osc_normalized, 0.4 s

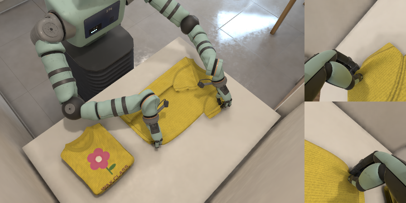R 637 -142 11, 3 -1 -100, 88 -47 3, 0, tips 14 37 101, 16 49 104, 3 48 103. L 711 201 12, 3 1 -100, -100 -3 -3, 0, tips 15 -37 101, 18 -49 104, 3 -48 103. Base. Camera 861 -428 996, -33 36 -87, 69 73 4

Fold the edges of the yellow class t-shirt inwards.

[-0.015, 0.007, 0.000, 0.000, 0.000, 0.000, 1.00, -0.002, 0.014, -0.011, 0.000, -0.012, -0.003, 0.004, -0.011, 0.000, -0.015, 0.004, 0.006, 0.000, 0.000, 0.000, 1.00, 0.003, -0.013, -0.010, 0.001, 0.013, -0.006, 0.001, 0.013, -0.002, 0.000, 0.000, 0.000]
